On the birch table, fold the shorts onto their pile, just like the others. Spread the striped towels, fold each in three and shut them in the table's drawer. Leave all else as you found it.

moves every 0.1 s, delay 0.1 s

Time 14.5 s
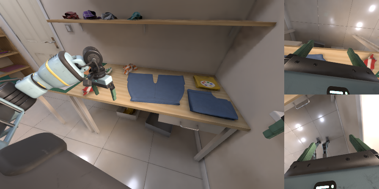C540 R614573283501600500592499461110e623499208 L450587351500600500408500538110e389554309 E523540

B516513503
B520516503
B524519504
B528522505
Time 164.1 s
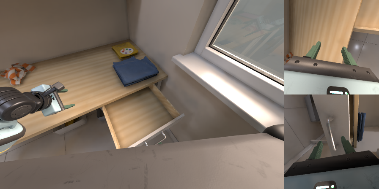C554 R527651268456541580479409535060e591594169 L410598317496579561541558429069e371586226 E494554

hold
Re510502506
hold
Re516503511
hold
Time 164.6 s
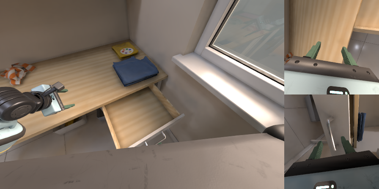C554 R527651268456541580479409535060e593595170 L410598317496579561541558429069e371586226 E494554

R500500500
hold
hold
hold
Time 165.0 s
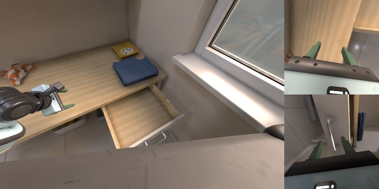C554 R527651268456541580479409535060e596595172 L410598317496579561541558429069e371586226 E494554

hold
B499504502
B498512505
B496520509
B494524511
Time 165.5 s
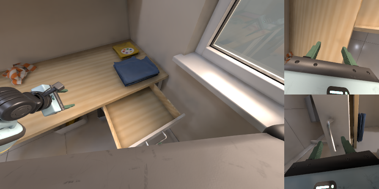C554 R526651268456541580479409535060e595595172 L410598317495579561540558429069e369586225 E494554

B493524511
B495520509
B497512505
hold
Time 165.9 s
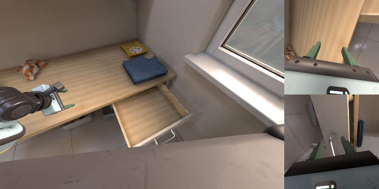C554 R527651268456541580479409535060e596595173 L410598317496579562541558429069e372586226 E494554

hold
B500500501
B499503502
B499505502
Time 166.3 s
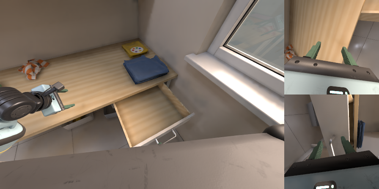C554 R526651268456541580479409535060e596595172 L410598317495579561540558429069e371586226 E494554

B499505502
B499505502
B498506503
B498507503
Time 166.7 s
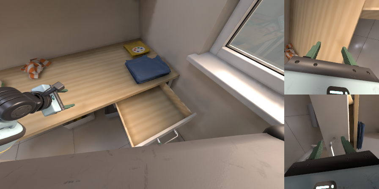C554 R527651268456541580479409535060e596595172 L410598317496579561541558429069e371586226 E494554

B498508504
B498509504
B498509504
B498510504
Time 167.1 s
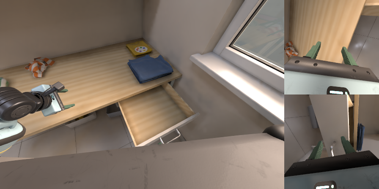C554 R527651268456541580479409535060e596595172 L410598317496579561541558429069e371586226 E494554

B498510504
B497510505
B497510505
B498510505
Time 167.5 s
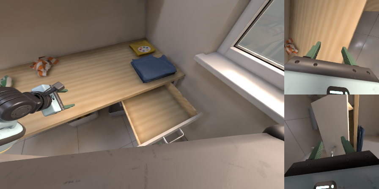C554 R527651268456541580479409535060e596595172 L410598317496579561541558429069e372586226 E494554

B498510504
B497510504
B497510504
B498509505
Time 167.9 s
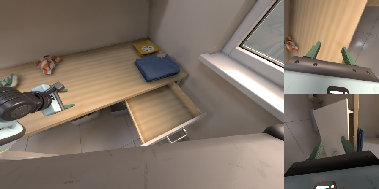C554 R527651268456541580479409536060e596595172 L410598317496579561541558429069e372586226 E494554

B498509504
R500500501 B498509504
B498508504
B498507503
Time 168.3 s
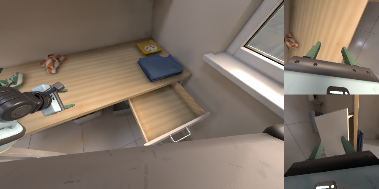C554 R527651268456541580479409536060e596595172 L410598317496579561541558429069e371586226 E494554

B498506503
B499505503
B499505502
B499504501
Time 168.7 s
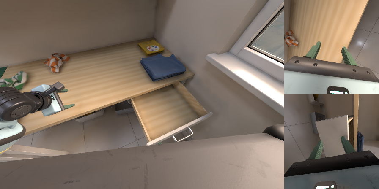C554 R527651268456541580479409535060e597596173 L410598317496579561541558429069e372586226 E494554

B499503501
hold
B500501501
hold
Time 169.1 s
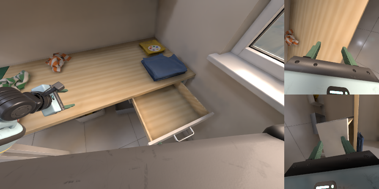C554 R527651268456541580479409535060e597596173 L410598317496579561541558429069e372586226 E494554

hold
B500501500
hold
B499502501
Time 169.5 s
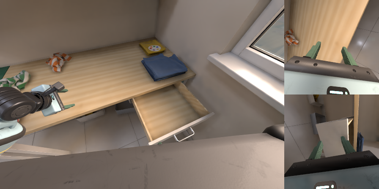C554 R526651268456541580479409535060e596596173 L410598317496579561541558429069e371586226 E494554

hold
B500502501
B500503501
B499503501
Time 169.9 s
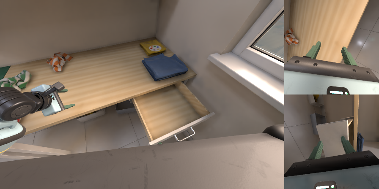C554 R527651268456541580479409535060e597596173 L410598317496579561541558429069e371586226 E494554

B499503501
B499503502
B499503502
B499504502
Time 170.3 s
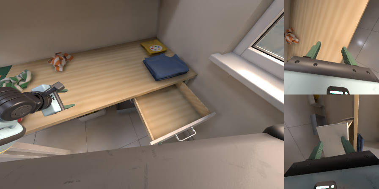C554 R526651268456541580479409535060e596596173 L410598317496579561541558429069e371586226 E494554

B499504501
B499504502
B499505502
B499505502
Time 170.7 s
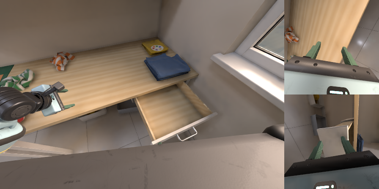C554 R527651268456541580479409535060e597596173 L410598317496579561541558429069e372586226 E494554

B499505502
B499505502
B499505502
B499505503
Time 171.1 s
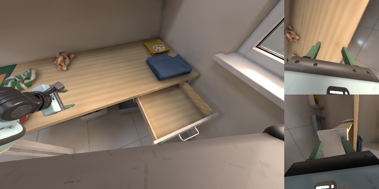C554 R527651268456541580479409535060e595595172 L410598317496579561541558429069e371586226 E494554

B499505503
B499505503
B498505502
B498505502
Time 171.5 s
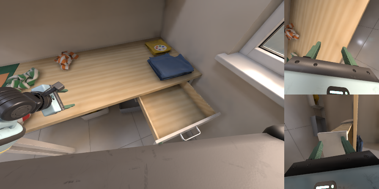C554 R528650268457541581480409535060e594594171 L410598317495579561540558429069e371586226 E494554

B499506503
B499506503
B499505502
B499505502
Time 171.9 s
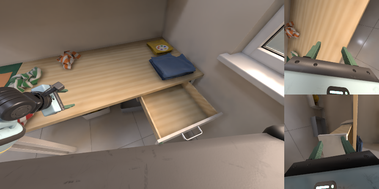C554 R528650268458540581480409535060e593594170 L410598317495579561540558429069e371586226 E494554

B499505502
B499504502
B499504502
B499504502
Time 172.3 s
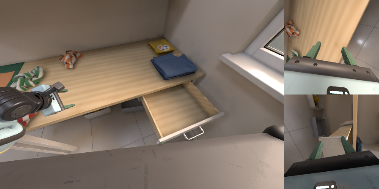C554 R528650268458540581480409535060e593594170 L410598317495579561540558429069e371586226 E494554

B499504502
B499504502
B499504502
B499504502
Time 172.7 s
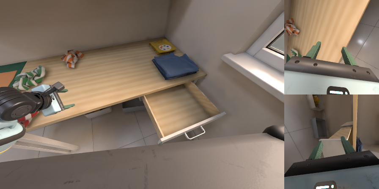C554 R528650268458540581481408535060e593594170 L410598317495579561540558429069e371586226 E494554

B499503501
R499503500499498499500 B500502501
B500502501
B499502501
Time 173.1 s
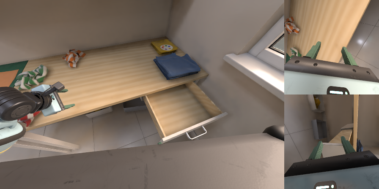C554 R527651269456541580479409535060e596596172 L410598317496579561541558429069e372586226 E494554

R499500499
B499501500
hold
hold
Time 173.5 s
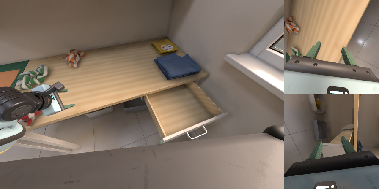C554 R526651268456541580479409536060e597596173 L410598317496579561541558429069e372586226 E494554

hold
B500502501
B499506503
B497512505
B496517508
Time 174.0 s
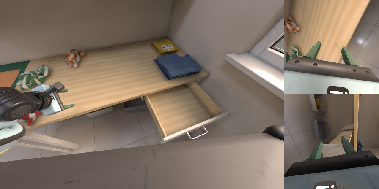C554 R526651268456541580479409536060e596596173 L410598317495579561540558429069e371586226 E494554

B494522510
B493526512
B493530513
B492532514
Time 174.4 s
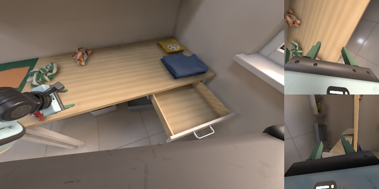C554 R526651268456541580479409536060e595596173 L410598317495579561541558429069e369586225 E494554

B491534515
B491535516
B491535516
B491534516
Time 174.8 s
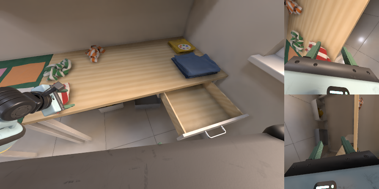C554 R526651268456541580479409536060e595596173 L410598317496579561541558429069e369586225 E494554

B492532515
B493529513
B494525511
B494521510
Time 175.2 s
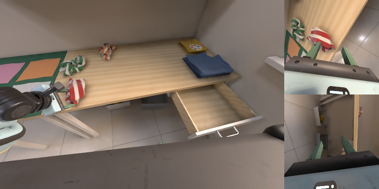C554 R527651268456541580479409536060e596596173 L410598317496579561541558429069e370586225 E494554

B495516508
B497511505
B499506502
B502503501
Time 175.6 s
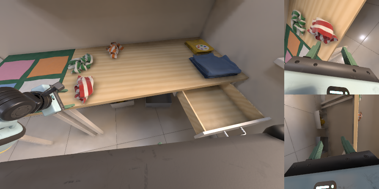C554 R527651268456541580479409536060e597596173 L410598317496579562541558429069e372586226 E494554

B506505502
B512511503
B518517504
B524523506
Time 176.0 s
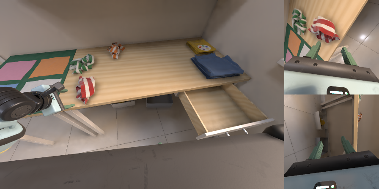C554 R526651269456541580479409535060e596596173 L410598317495579562540558429069e371586226 E494554

B528527507
B532530508
B534533508
B536535509
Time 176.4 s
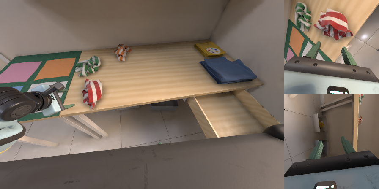C554 R526651268456541580479409536060e596596173 L410598317495579561541558429069e371586226 E494554

B537535509
B537535509
B535534509
B533532508
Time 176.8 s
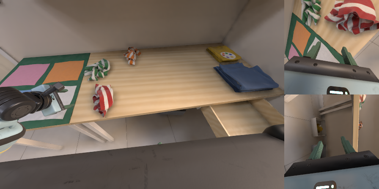C554 R527651268456541580479409536060e597596172 L410598317496579561541558429069e372586226 E494554

B530528507
B526524506
B521520506
B515515504
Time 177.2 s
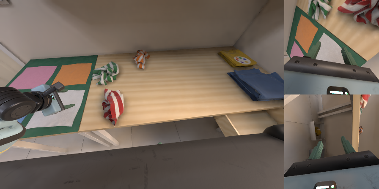C554 R527651268456541580479409536060e597596172 L410598317496579561541557429069e372586226 E494554

B510510503
hold
hold
hold
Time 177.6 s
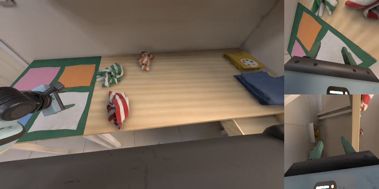C554 R527651268456542580479409536060e597596172 L410598317496579561541557429069e372586226 E494554

hold
hold
E501500
E509496
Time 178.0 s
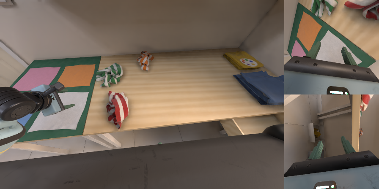C554 R527651268456541580479409536060e597596173 L410598317496579561541558429069e372586226 E494554

E520490
E525487
E519490
hold
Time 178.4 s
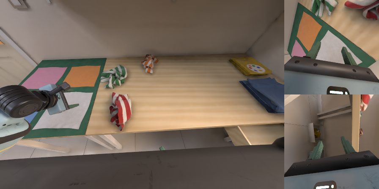C553 R529652266461541582481409537060e592596166 L416599323499579562536558427069e371586234 E498553

hold
hold
hold
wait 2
R498499501500499500500 L501500500501503501500
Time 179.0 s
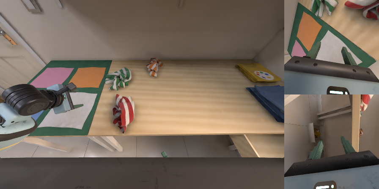C551 R530652265464541584483409538060e590596163 L419599325502579562533558425069e371587238 E500552

R495498502500498500500 L502500501502507501497
R493497503500497500500 L504500502502511501500
R491495502500496500500 L505499502503514502497
R490494503500496500500 L506499502503515503500
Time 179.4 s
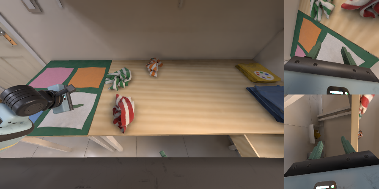C551 R527650266460541582481409537060e595599168 L420599326509577563520561423065e369584236 E500552

R490494503499496500500 L507500502503515503500
R490494503499496500500 L507500502503514502500
R490494503500496500500 L507500501503514502495
R489493503500496500500 L507501501503515502500
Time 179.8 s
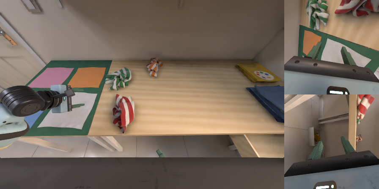C551 R523648267456542580479409536060e600601174 L423599327519575563503564423060e367582234 E500552

R489492503500496500500 L508501501503515502500
R489492503500496500500 L509500501503514502500
R488492503500496500500 L509500501504514502496
R488491504500496500500 L509501500504515502500
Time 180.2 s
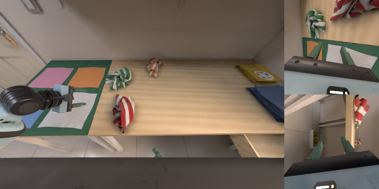C551 R517644269451542577477409535060e604604182 L427599327531572561481568429056e365578233 E500552

R488491504499496500500 L509501500503515502500
R488491504499496500500 L509500500503515503500
R488490504500496500500 L510501500503514503495
R488490503500496501500 L510501500503514502500
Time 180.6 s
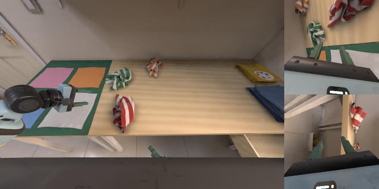C551 R512640270447542573474409534060e606607190 L431599327542571556463570439051e365577235 E500552

R487490503500496501500 L510501499503515502500
R487490504500496500500 L510501499503515501500
R487489504499496499500 L511501499503514499496
R487489504499496499500 L511501499502514497500
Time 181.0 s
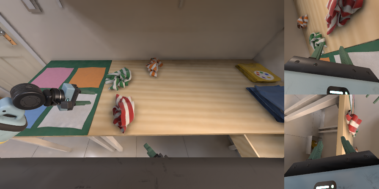C551 R507636272443542570473409533060e606610195 L435600327551570550451571450047e365577236 E500552

R487488504500496500500 L512502498502514496500
R486487504500496500500 L513503498502514495500
R486487504499496499503 L513504498502514495496
R486486504499496499500 L514504498502515495500
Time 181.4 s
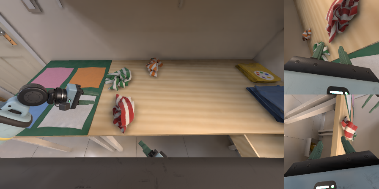C551 R501631274440543567470410532060e604613203 L441601326565565539446576464043e367580238 E500552

R485486504499496500500 L514505498502515495500
R484485504499496500500 L515505497502514495500
R485484505499496499500 L515506497502514496496
R485484505499496499500 L515506497502514496500
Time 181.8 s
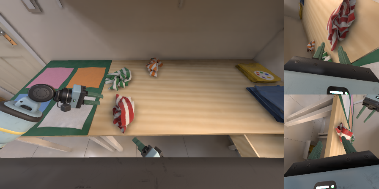C551 R494623276436545562467411531063e598618214 L448604325578559523445581480039e373587244 E500552

R485483505500496499500 L516506497502514495500
R484483504500496500500 L516507496502514495500
R484483504499496500500 L515507496502514496497
R487486504499497499500 L512506497501512497500
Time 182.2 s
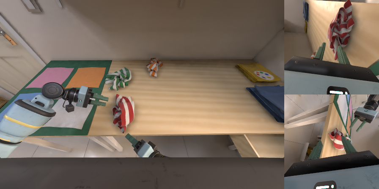C551 R488617278433546558465411530063e592620221 L454606324584553509448585493036e378591248 E500552

R490490503500498499500 L509504498501508497500
R495494502500499500500 L505502498501504498500
hold
hold
